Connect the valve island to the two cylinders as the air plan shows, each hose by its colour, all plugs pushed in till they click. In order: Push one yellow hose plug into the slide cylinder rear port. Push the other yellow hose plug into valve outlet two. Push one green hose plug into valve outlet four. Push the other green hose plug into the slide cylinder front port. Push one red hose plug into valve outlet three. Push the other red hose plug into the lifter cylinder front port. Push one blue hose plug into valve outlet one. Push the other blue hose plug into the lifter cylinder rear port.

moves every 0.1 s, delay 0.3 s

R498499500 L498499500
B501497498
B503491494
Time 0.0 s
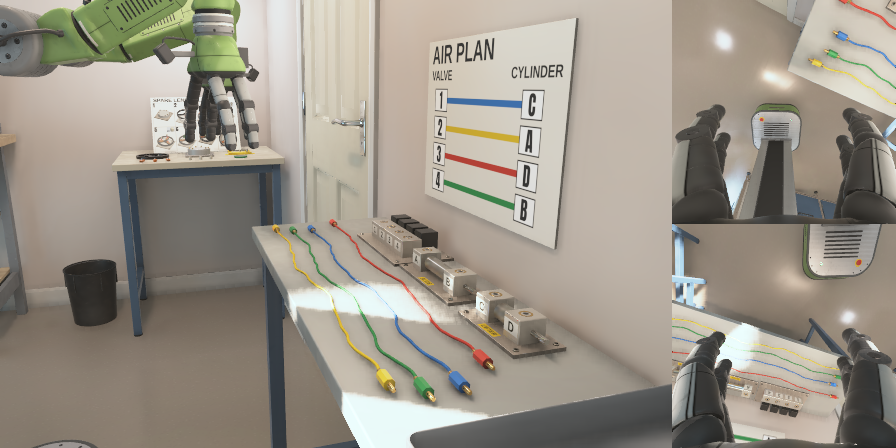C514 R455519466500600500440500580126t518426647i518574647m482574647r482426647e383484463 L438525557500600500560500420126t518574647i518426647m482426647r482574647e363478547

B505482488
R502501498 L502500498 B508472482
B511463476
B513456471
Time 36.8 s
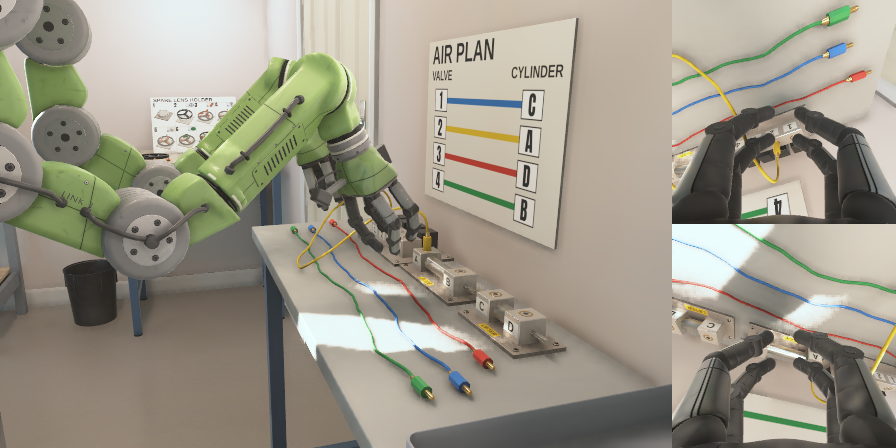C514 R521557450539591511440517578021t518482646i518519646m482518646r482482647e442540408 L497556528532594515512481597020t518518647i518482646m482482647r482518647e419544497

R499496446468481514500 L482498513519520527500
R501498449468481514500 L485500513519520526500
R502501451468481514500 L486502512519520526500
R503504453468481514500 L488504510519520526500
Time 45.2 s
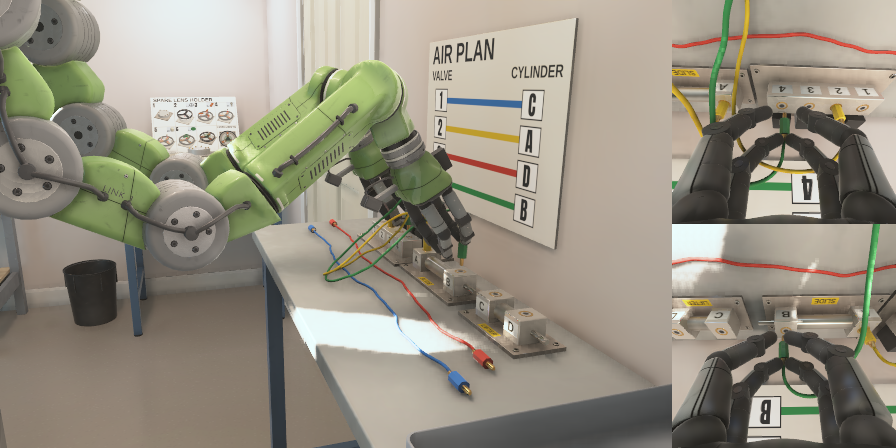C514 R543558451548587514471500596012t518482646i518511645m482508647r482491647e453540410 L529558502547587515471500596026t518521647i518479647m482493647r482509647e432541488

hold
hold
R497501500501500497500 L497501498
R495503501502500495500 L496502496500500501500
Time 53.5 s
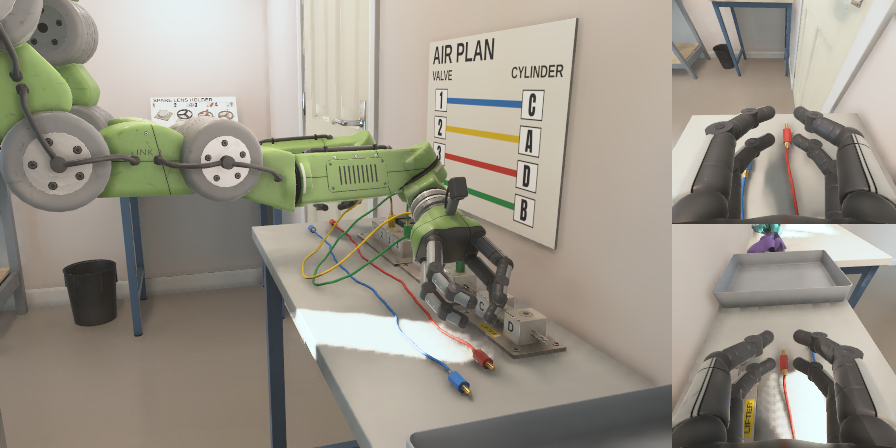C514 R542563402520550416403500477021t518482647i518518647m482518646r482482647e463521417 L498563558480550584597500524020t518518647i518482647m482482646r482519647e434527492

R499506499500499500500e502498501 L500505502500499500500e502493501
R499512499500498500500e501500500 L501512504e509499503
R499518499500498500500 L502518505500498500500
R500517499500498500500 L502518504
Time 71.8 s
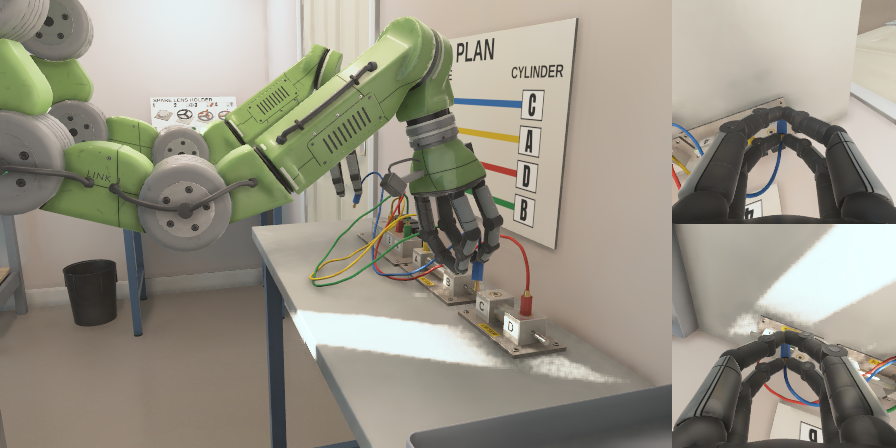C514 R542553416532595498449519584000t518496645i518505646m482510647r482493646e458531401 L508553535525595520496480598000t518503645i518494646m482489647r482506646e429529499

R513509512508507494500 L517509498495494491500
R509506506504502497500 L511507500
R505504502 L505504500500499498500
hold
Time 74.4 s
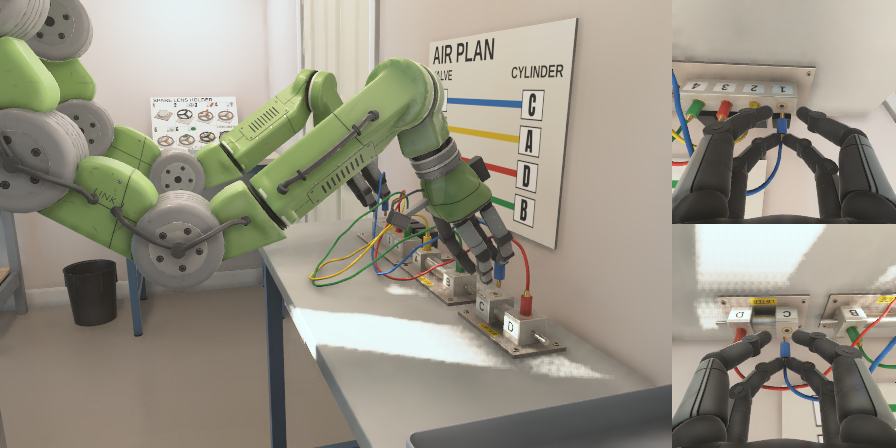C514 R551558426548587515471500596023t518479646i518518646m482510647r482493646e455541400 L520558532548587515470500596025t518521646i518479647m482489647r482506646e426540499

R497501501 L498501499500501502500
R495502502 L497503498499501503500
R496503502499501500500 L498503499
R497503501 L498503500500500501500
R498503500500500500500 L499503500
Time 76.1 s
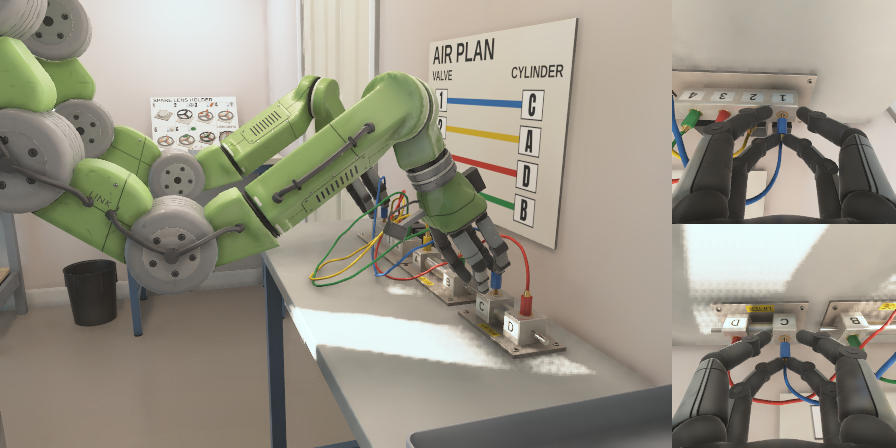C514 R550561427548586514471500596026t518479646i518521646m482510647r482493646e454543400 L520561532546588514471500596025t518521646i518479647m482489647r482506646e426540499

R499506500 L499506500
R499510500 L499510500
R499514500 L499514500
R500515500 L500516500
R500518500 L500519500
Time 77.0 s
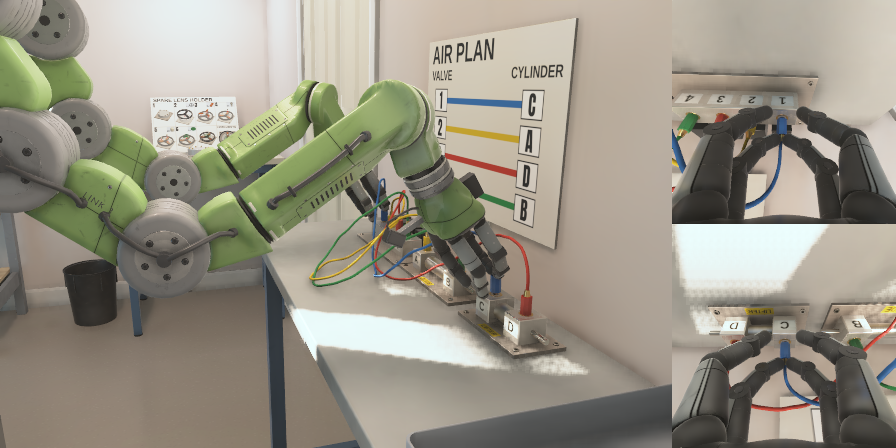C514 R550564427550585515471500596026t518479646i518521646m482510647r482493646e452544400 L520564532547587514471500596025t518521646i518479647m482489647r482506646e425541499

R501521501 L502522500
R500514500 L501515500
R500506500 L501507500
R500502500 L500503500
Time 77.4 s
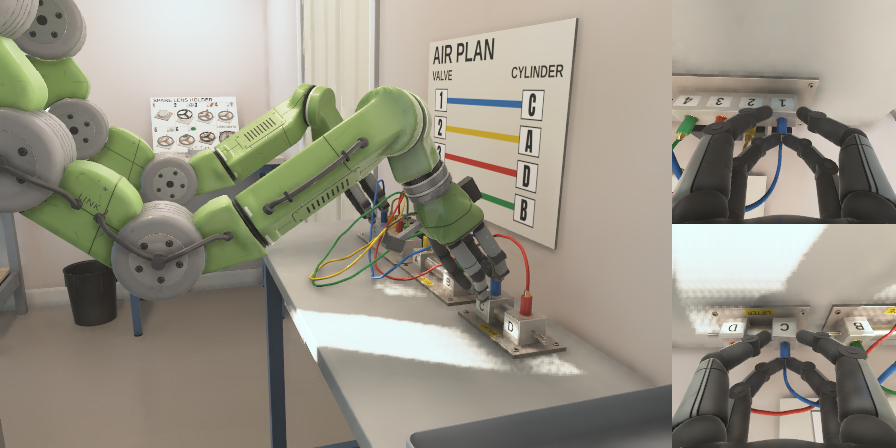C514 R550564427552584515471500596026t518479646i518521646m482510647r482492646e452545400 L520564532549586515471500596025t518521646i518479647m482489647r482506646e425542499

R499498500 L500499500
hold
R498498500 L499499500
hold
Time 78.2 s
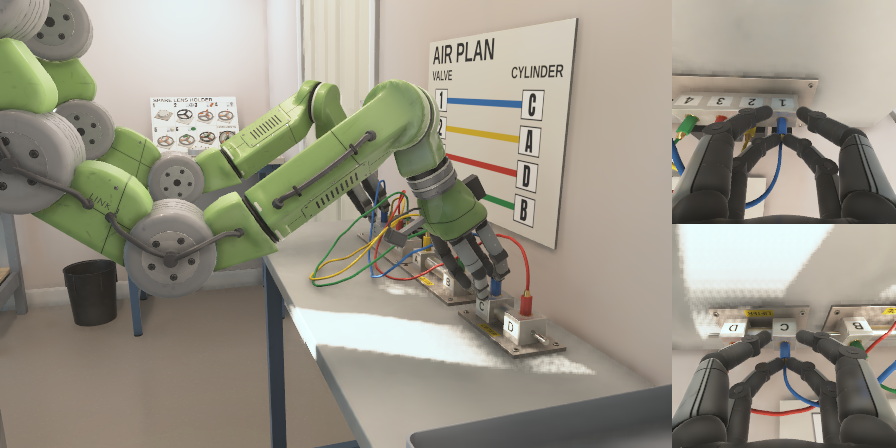C514 R550564427548587514471500596026t518479646i518521646m482509647r482493647e453544400 L520564532545588514471500596025t518521646i518479647m482489647r482506646e426541499

Rm500514501r500483501 Lm500488501r500519501
R499500499m500503501r500496501 Lm500497501r500504501
R499500499m500498501r500503501 L499500499m500502500r500496500
R495499498m500496500r500505500 L495499498
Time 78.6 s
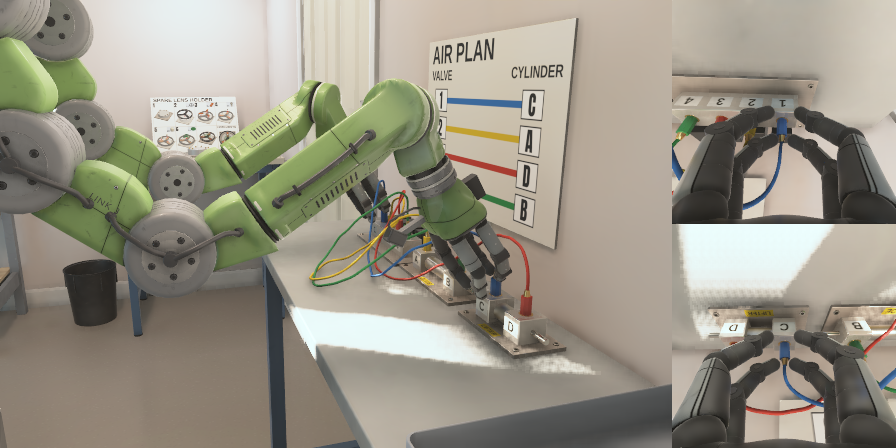C514 R550563427548587514471500596021t518482646i518519646m482517646r482483646e453544400 L520564532545588514471500596020t518518646i518482647m482483646r482517646e426541499

R489497496r500504500 L489496497r500496500
R482492492 L480492497
R474487487m500499500 L470488497m500501500
R470484482 L465484499
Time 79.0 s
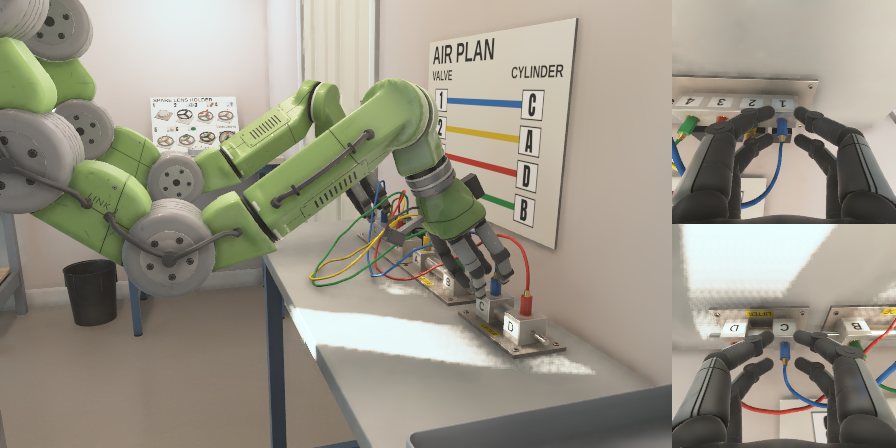C514 R548563427548587514471500596021t518482646i518518646m482519647r482480646e451544400 L519563532545588514471500596020t518518646i518482647m482481647r482519646e424541498

R470481479 L464481502
R474479477 L465479505
R476478476 L467478507
R479477475 L469477510
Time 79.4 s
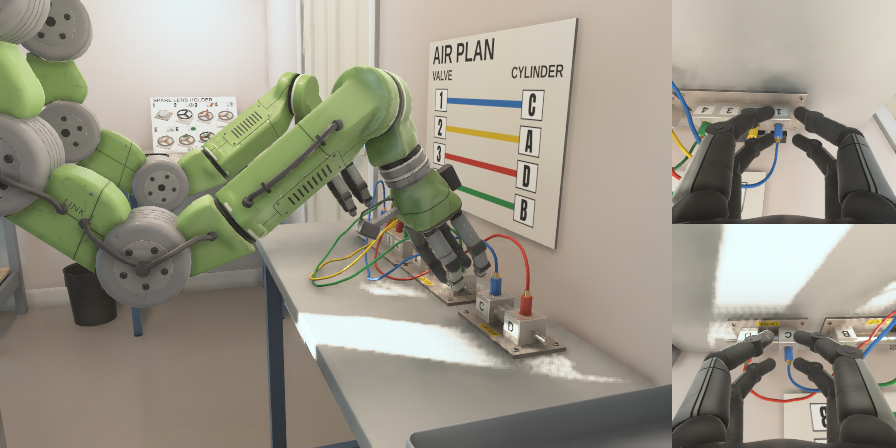C514 R539559422548586514471500596021t518482646i518518646m482518646r482482646e446546397 L508559531546588514471500596020t518518646i518482647m482482646r482518646e418543497

R480476474 L470476512
R484479477 L474479511
R489484483 L481484508
R494490489 L488490505
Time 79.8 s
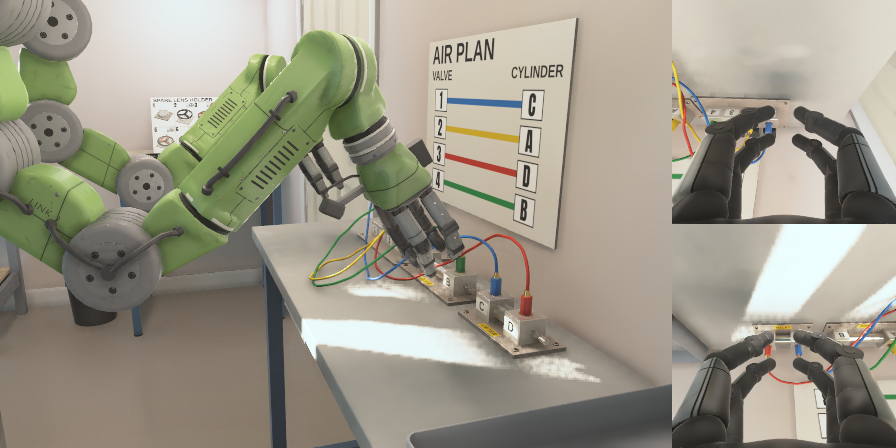C514 R529549412549586514471500596021t518482646i518518646m482518646r482482646e440545394 L494550534546588514471500596020t518518646i518482647m482482646r482518646e411542497

R497495494 L494495503
L498498501
hold
R498499500 L499499500
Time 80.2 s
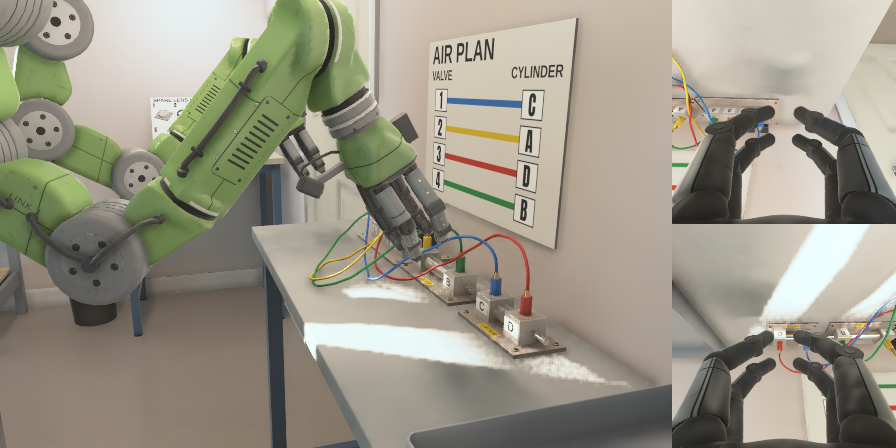C514 R524542404548586514471500596021t518482646i518518646m482518646r482482646e439542391 L486542537545588514471500596020t518518646i518482647m482482646r482518646e409539498

hold
hold
hold
hold
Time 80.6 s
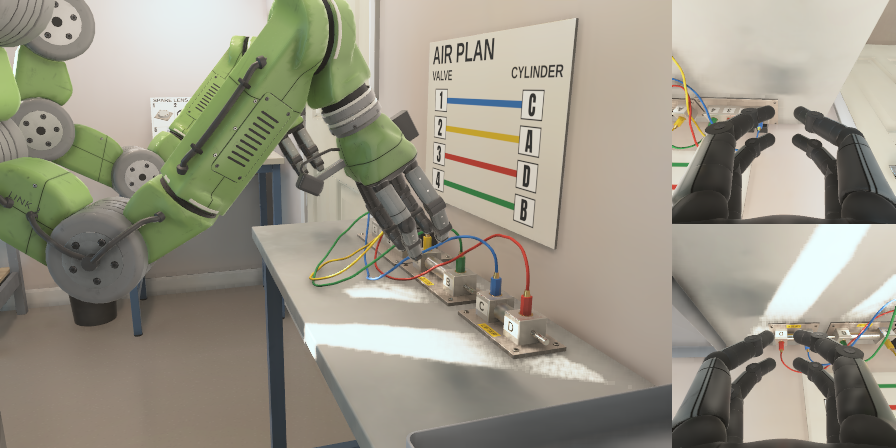C514 R524542404548587514471500596021t518482646i518518646m482518646r482482646e439542391 L486542537545588514471500596020t518518646i518482647m482482646r482518646e409538498

hold
hold
hold
hold
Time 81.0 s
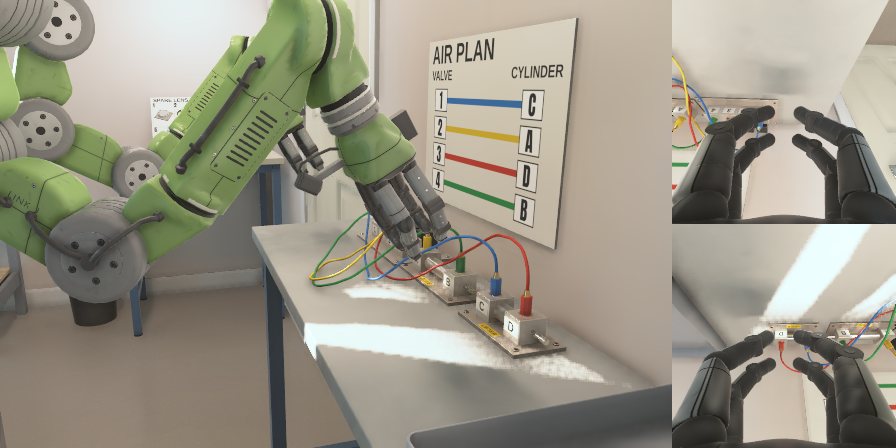C514 R524542404548587514471500596021t518482646i518518646m482518646r482482646e439542391 L486542537545588514471500596020t518518646i518482647m482482646r482518646e409538498

hold
hold
hold
hold
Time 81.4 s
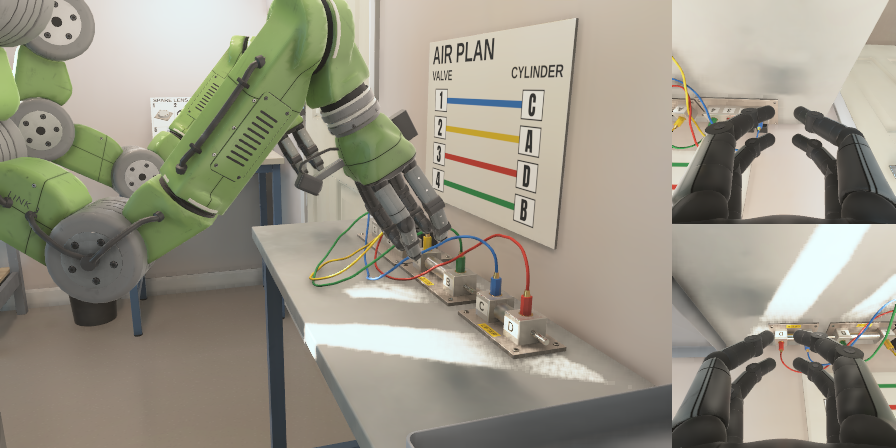C514 R524542404548587514471500596021t518482646i518518646m482518646r482482646e439542391 L486542537545588514471500596020t518518646i518482647m482482646r482518646e409538498

done
